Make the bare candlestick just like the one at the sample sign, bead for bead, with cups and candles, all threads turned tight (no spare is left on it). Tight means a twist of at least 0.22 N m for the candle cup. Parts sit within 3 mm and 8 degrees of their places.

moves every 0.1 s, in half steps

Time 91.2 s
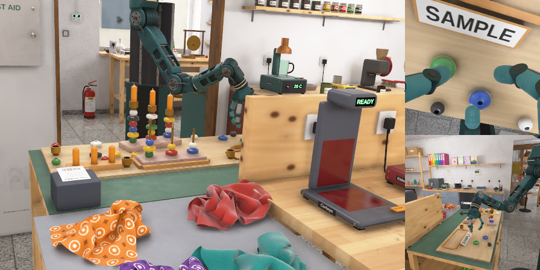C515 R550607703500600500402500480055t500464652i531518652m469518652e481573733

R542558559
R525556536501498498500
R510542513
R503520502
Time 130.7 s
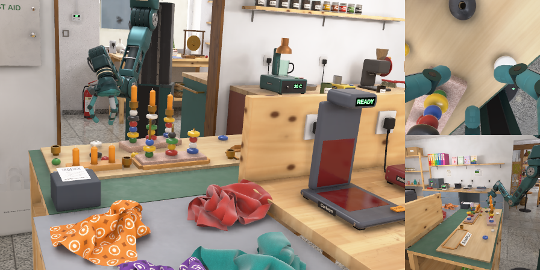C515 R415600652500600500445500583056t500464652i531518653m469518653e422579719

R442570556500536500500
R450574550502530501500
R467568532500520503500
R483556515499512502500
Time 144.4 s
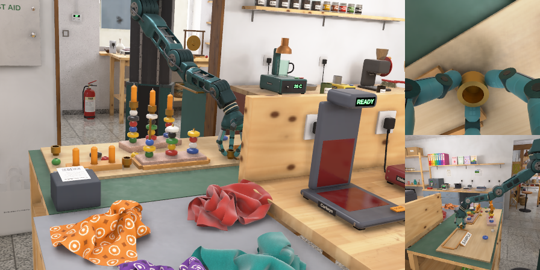C515 R536623650500600500417500556032t500477653i521512652m479512653e481544707

Rt500500499i496497500m500500499
Rt500504498i496498498m505497498
Rt500509496i490494495m512493495
Rt500511496i489494494m513492494
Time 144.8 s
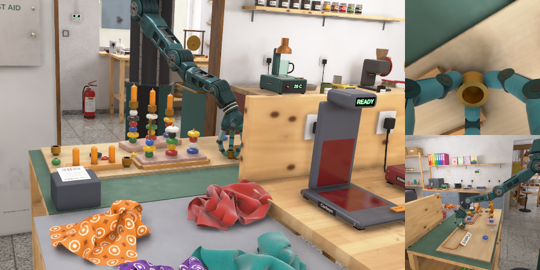C515 R536623650500600500417500556029t500478652i520511652m480512652e481544707

hold
hold
R500496500
R498486499
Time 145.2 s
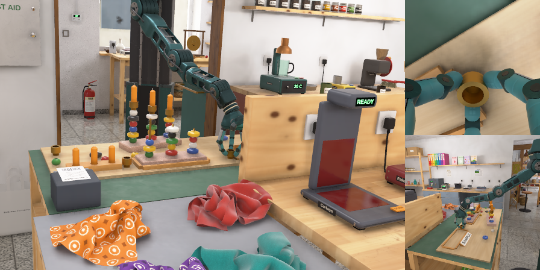C515 R536623650500600500417500556028t500478652i519511652m480511652e481545708

R498462499500496500500
R497436500500494500500
R493414499500490500500
R485404496500488500500t500511495i488493494m513492493
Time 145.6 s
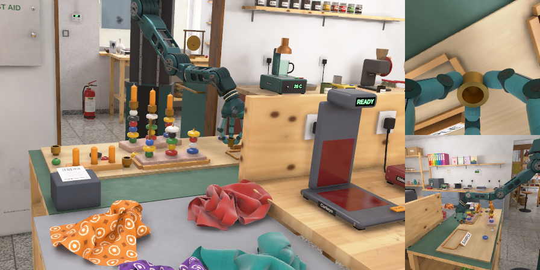C515 R535608649500600499414500552028t500478652i519511652m480511652e478549710

R469404491500486500500t500512495i486492493m515491493
R453412485502484501500t500513494i485491492m516490492
R433430478502480501500m516490492
R419444474503478500500
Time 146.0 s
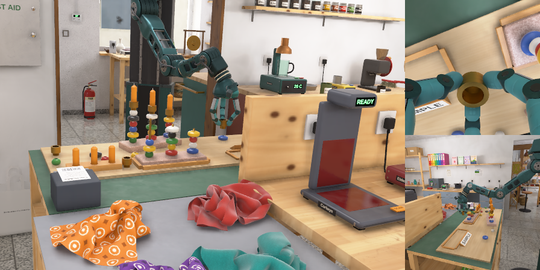C515 R527593647500600499410501543028t500479652i519511652m480511652e474550707

R406462471503474500500m516490492
R405472468502472501500
R407484469502472501500
R417494472500474500500
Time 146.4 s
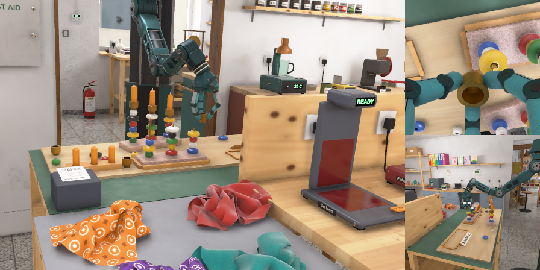C515 R505587640500600500402500522028t500479652i519511652m480511652e464550701

R445510482500482500500
R473522492502490501500
R491518498
hold
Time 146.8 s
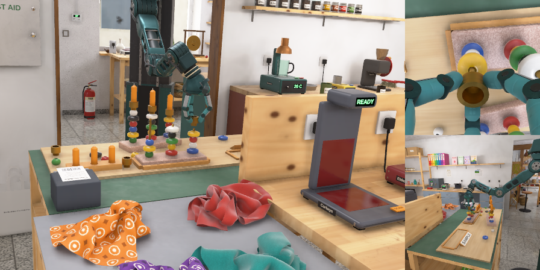C515 R499590638500600500401500515028t500479652i519511652m480511652e459550700

hold
hold
hold
R500504500
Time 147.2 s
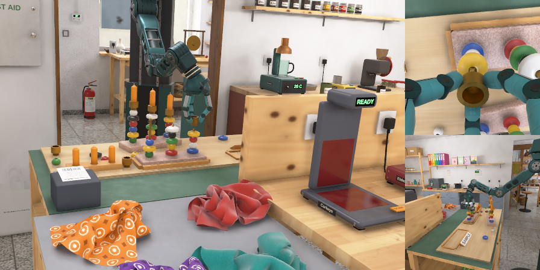C515 R499590638500600500401500516028t500479652i519511652m480511652e459550700

R501508498
R501512498
R501510498
R500512500t500511495i487492494m514491493
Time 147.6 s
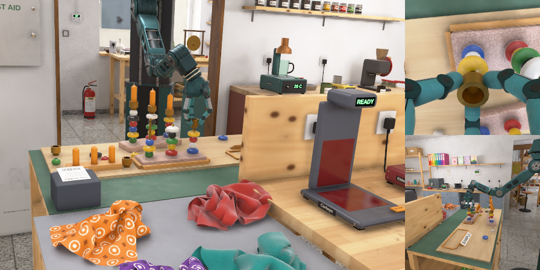C515 R500592638500600500401500516028t500479652i519511652m480511652e459551700

R500512500t500509497i490494496m511493495
R499512502m511493495
R500510500i489494495m511493495
R500500500t500510496m512492494
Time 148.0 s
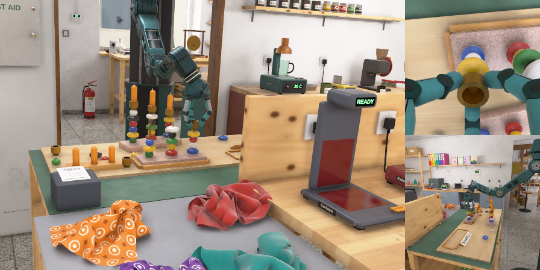C515 R500594638500600500401500516028t500478652i520511652m480511652e459551700

Rt500511495i487492493m514491493
Rm513491493
Ri487492494m514491493
Rm514491493
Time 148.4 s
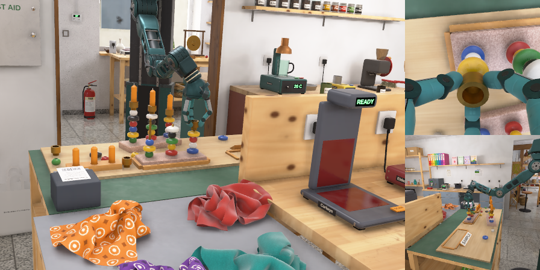C515 R500593638500600500401500516028t500479652i519511652m480511652e459551700

hold
Ri488493494m513491494
R500500500500512500500t500509496i490494495m510493495
R500500500500532500500t500508497i490494496m510493495
R500500500500560500500i491494496m510493495
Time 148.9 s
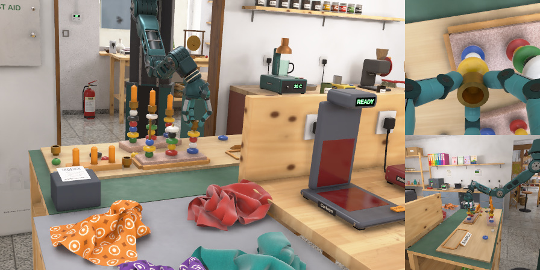C515 R500593638500600501403500526028t500478652i519511652m480512652e459552701

R500500500500584500500i491495496m509493496
R502500501500584500500t500504498i496497498m505497498
R502500501497568500500t500500499i499500500m500500501
R502500501497544500500t500499500i501500500m499501500
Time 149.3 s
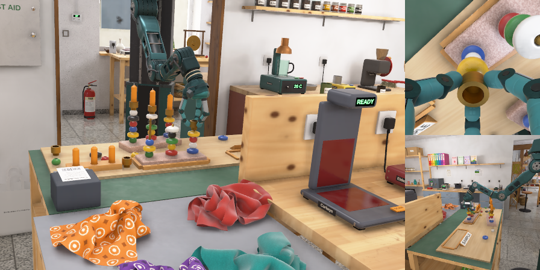C515 R500593638500600500431500573030t500478652i520512652m480512653e461557707

Rt500499500i501501500m499501500
R500502500502490501500t500498500i501501499m498501499
R500502500502464501500t500497500i502501500m498501500
R499500502500434500500i502501500m498501500
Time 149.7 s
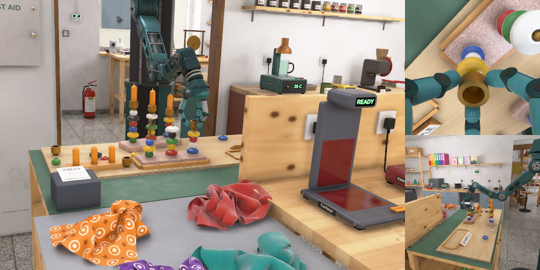C515 R500594638500600500429500570035t500475652i522513652m478513652e461557707

R499500502500406500500t500498500i501501500
R498500499500390500500
R500500497501386498500t500499500
R500500497501386498500
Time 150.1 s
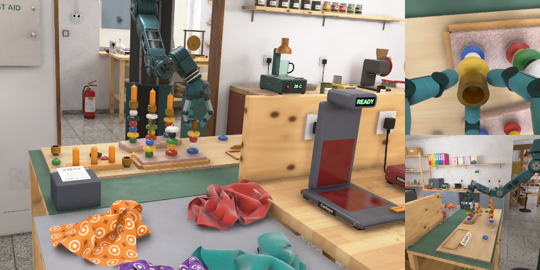C515 R500594638499600500400499504038t500473652i523514652m476514653e459550699

R500500497501386498500m501500500
R500498497500400500500t500505500i497498500m505497500
R500498500500422500500
R500500503501452498500t500505500i497498500m505497500
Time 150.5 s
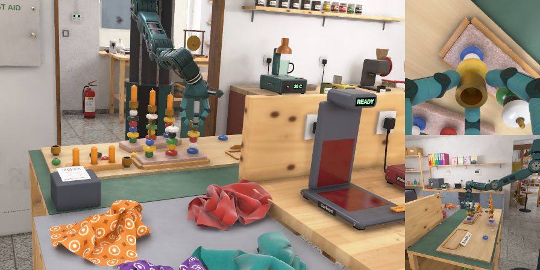C515 R500594638500600500422500438033t500476653i522512652m479512653e463532689

R499498502501480498500t500499500i496498501m500500499
R498500499500510500500t500501500i500500501m502499499
R500500497499536502500t500505498i495497498m508496497
R500502500500566500500t500510497i491495495m512493495
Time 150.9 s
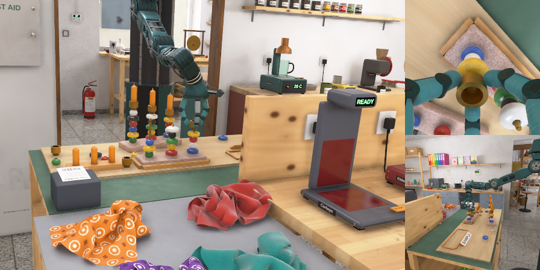C515 R500594638500600500420500440030t500476653i520512653m480512653e463533689

R500500500500590500500t500510496i490494495m512493495
R500500500500606500500t500511496i489494495m514492494
R500500500500612500500t500512495i488493494m515491493
R500500500498614499500
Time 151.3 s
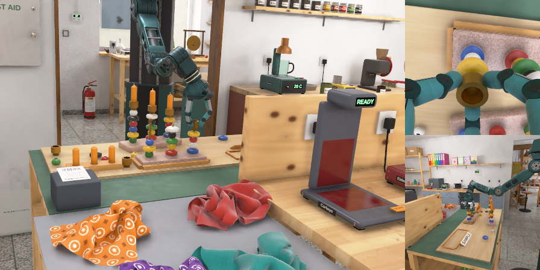C515 R500594638500600501400500507028t500478653i519511652m480511653e459550699

R502500501500614500500
R502500501500602500500t500506498i494497497m508496497
R502500501498580499500t500499500i500500501m500500501
R502500501497552500500i501500500m499500500
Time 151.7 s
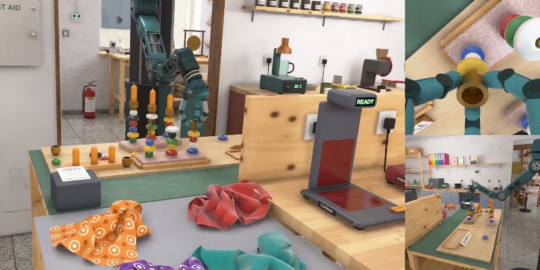C515 R500594638500600501426500567029t500477653i520511652m480511653e461557707

R502500501499524502500t500498500i501501500m499501500
R502500501502494501500t500498500i501501499m499501499
R500500500502466501500t500497500i502501499m498501499
R498502499500436500500m497501500
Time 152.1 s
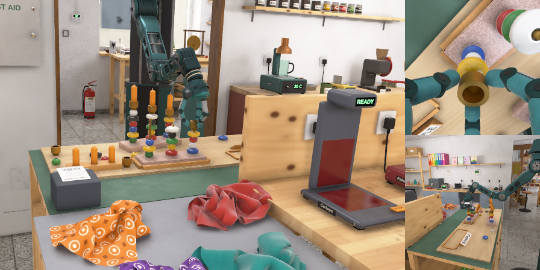C515 R500594638500600500430500571035t500474653i522513652m478513653e461557707

R497502500500408500500t500498500m498501500
R498500499500392500500
R501498498500386500500
R501500498501386498500
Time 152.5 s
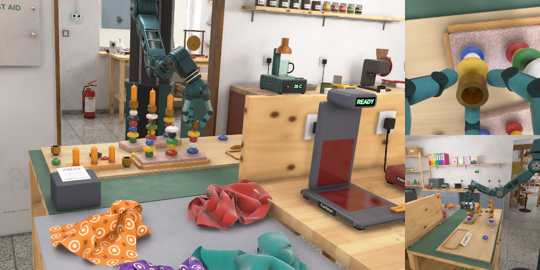C515 R500594638499600500401499517038t500472653i523513652m476514653e459550699

R501500498501386498500i501500501
R498500499501398498500t500506500i497498501m505497500
R500498500500420500500
R500498503500448500500t500506500i495497500m505497500
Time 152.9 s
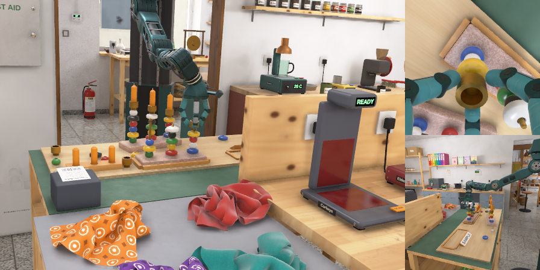C515 R500594638500600500421500439033t500476653i521512653m479512653e463532689

R500498503500476500500t500501499i495497499m501500499
R498500499500506500500t500503499i498499499m503498499
R500500497500534500500t500507497i493496496m508495496
R498500499500564500500t500510497i489494495m512493495
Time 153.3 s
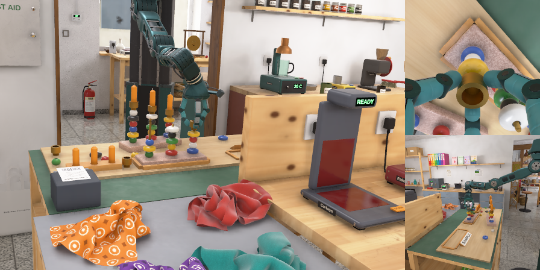C515 R500594638500600500421500439030t500477653i520511653m479512653e463532689

R500500500500590500500t500510496i489494495m513493494
R500500500500604500500t500510496i489494495m513492494
R499500502500610500500t500511495i487493494m514492493
R499500502500614500500t500512495i486492494m515491493
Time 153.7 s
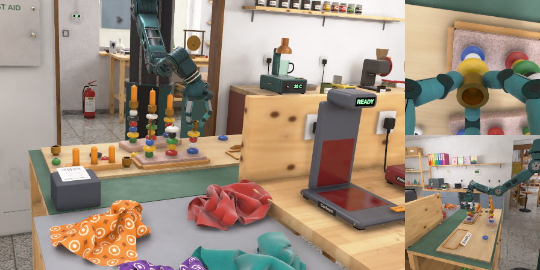C515 R500594638500600500400500505028t500478653i519511652m480512653e459549699

R499498502500616500500i486492493
R500498503498604499500t500507498i492496497m508495497
R502498501498582499500t500501500i499500500m501500500
R502498501500554500500t500499500i501501500m499500500
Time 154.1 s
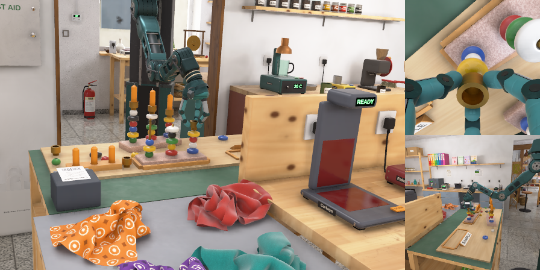C515 R500594638501600500429501570029t500478653i520511653m479512653e460557707

R502500501499526502500t500498500i501501500m499501500
Rt500498499i501501499m499501499
Rt500497499i502501499m498501499
Rt500497500i503501500m497502500
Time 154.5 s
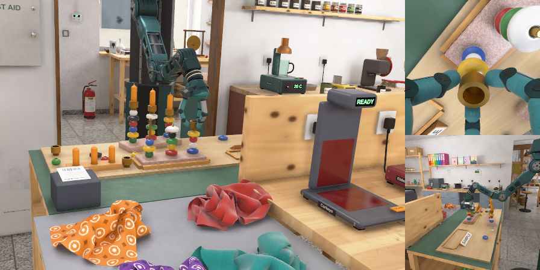C515 R500594638500600499438501578034t500475653i522513653m478513653e461558708

Ri502501500m498501500
R499500502502498501500
R500500500502480501500t500499500
R498500499500454500500
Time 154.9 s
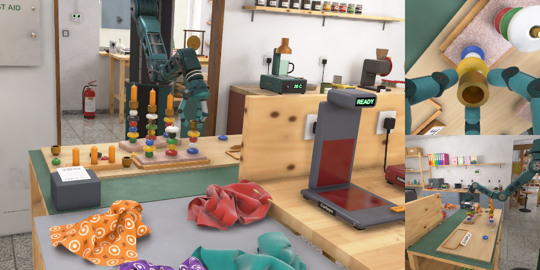C515 R500594638500600500433500575039t500473653i524514652m476514653e461557707

R498500499500424500500
R497498500501402498500
R498498499501390498500
R500500497501386498500
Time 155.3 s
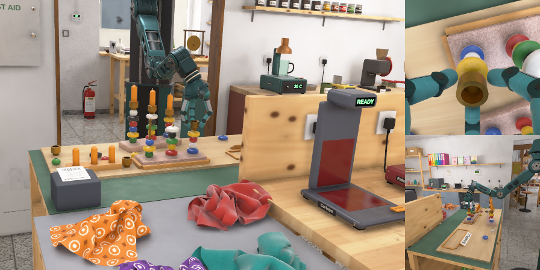C515 R499594638499600500402499519039t500472653i524514652m476514653e459552701

R501500498500384500500
R500498500500388500500t500503500i498499500m502499500
R500498500501406498500t500506500i496498500m505497500
R500498500501430498500i496498500
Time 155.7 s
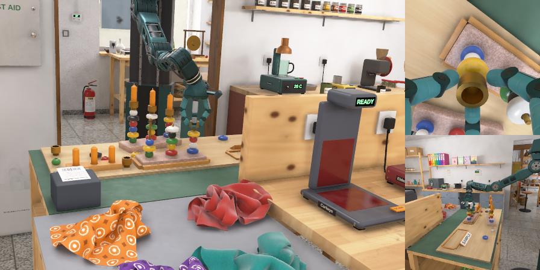C515 R500594638500600500417500445035t500475653i522513652m477513653e462535690

R499500502500460500500t500501500i496497500m505497500
R500500500500488500500i496497500m501500500
R500500500500520500500t500504498i497498498m504498498
R500500500500546500500t500508497i492496496m508495496
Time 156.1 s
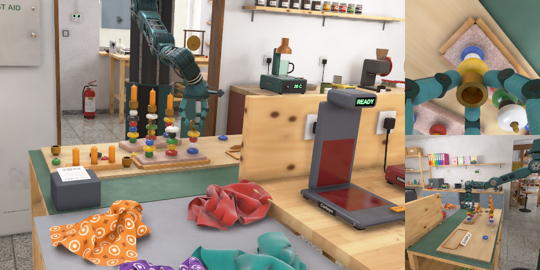C515 R500594638500600500424500435031t500476653i520511653m479512653e463530688

R499502502500574500500t500510496i491495495m512493494
R499500502500596500500t500509497m511494495
R499500502500608500500t500509497i490495496
R499500502500612500500t500510496i489494495m512493494
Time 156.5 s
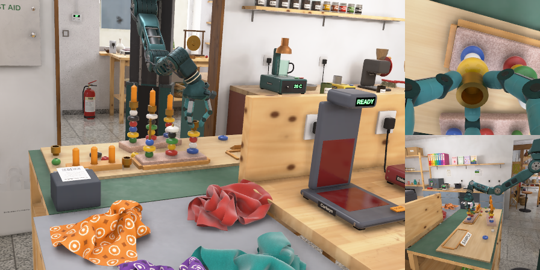C515 R500594638500600500400500493029t500478652i519511652m480511652e459547697

R499498502500614500500t500511496i488493495m514492494
R499498502500614500500t500510496i489494495m512493494
R500498500498596499500t500504498i495497498m505497498
R502498501497574500500t500499500i501500500m499500500
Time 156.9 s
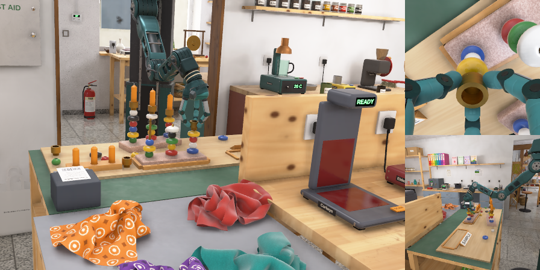C515 R499594638501600501424500565029t500477652i519511652m480512652e460557706

R502498501499542502500t500499500i501501500m499501500
Rt500498500i502501500m499501500
R500500500500484500500t500498500m498501500
R499502502500458500500t500497500i502501500m498501500
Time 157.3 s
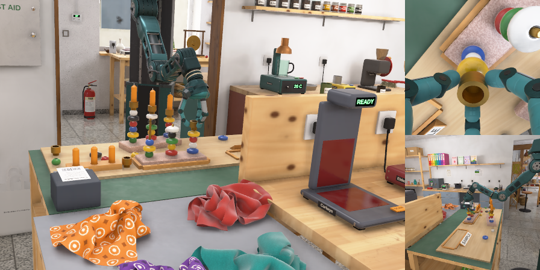C515 R500594638501600500434500575034t500475653i522513653m478513653e461557708

R497502500502428501500t500498500
R497500500502402501500
R500498497500388500500
R501500498500386500500
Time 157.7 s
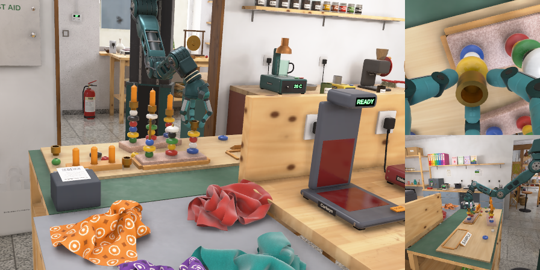C515 R499594638499600500405499530037t500473653i523513653m477513653e459552701

R501500498501386498500
R500500500501388498500t500502500i498499500m502499500
R500498497501404498500t500505500i495497500m505497500
R500498500501428498500t500505500
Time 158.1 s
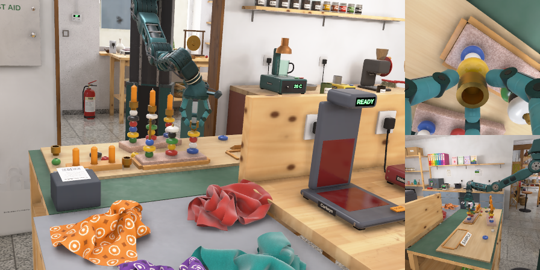C515 R499594638500600500412500452035t500474653i522513653m477513653e462535690

R500498500500458500500t500503500i495497500m505497500
R499500502t500502499i498499499m503498499
R500500500500516500500t500506497i492496496m508495496
R500500500500542500500t500510495i487493493m513493493
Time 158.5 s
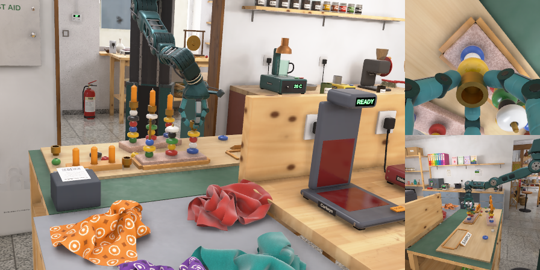C515 R500594638500600500427500432030t500476653i520512653m480512653e463530688

R500500500500572500500t500512495i485491492m515491492
R499500502500594500500i486492493
R499498502498608499500
R499498502498612499500
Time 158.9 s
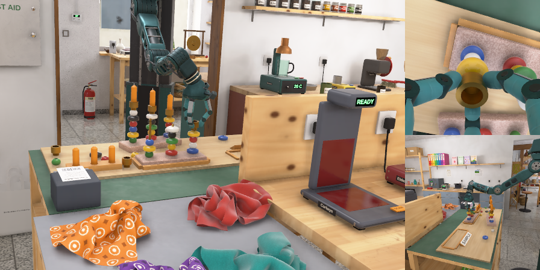C515 R499594638499600500402500481028t500477652i519511652m481511653e459547697

R499498502500614500500
R500498500500614500500t500510496i488493494m513493494
R502498501498598499500t500505499i494497498m506497498
R502498501498576499500t500499500i501500500m499500500
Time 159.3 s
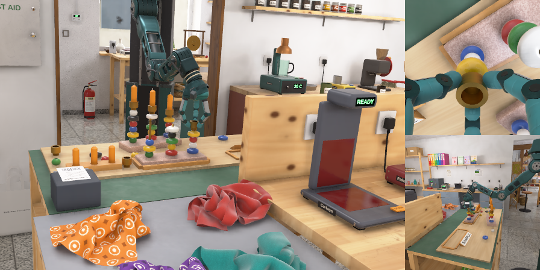C515 R499594638500600500423500564029t500477652i519511652m480511653e460557706

R500498500500546500500t500499500
Rt500498499i501501499m499501499
R502500501499486502500t500498499i501501499m499501499
R502502501500460500500t500497500i502501500m498501500
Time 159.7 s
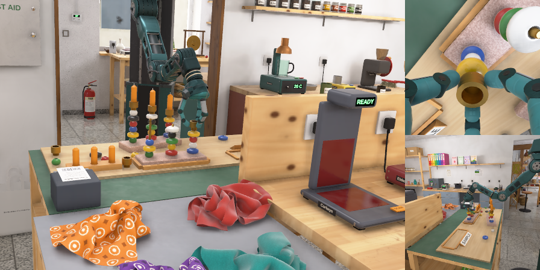C515 R500594638500600500434500575033t500475652i521512652m478513652e461558708

R499502502502430501500t500499500i502501500
R497500500502404501500
R498500499500390500500m499501500
R500500497501386498500t500499500
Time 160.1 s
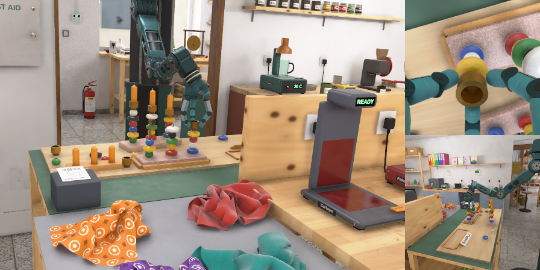C515 R499594638499600500403499523037t500473652i523513652m477513653e459552701

R501500498501386498500
R501498498501386498500t500500501m502499500
R500500500501402498500t500504501i496498501m505497500
R500498500501424498500i496498500
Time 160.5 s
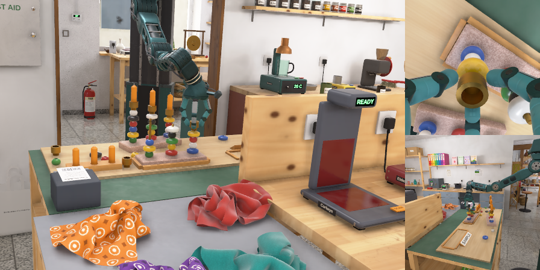C515 R500594638500600500415500447035t500474653i523513652m478513653e462536690

R499500502500456500500t500506500i496498500m505497500
R500498500500482500500t500501499m501499499
R500500500500496500500t500505498i495497498m506496497
Rt500508496i489494495m511494494
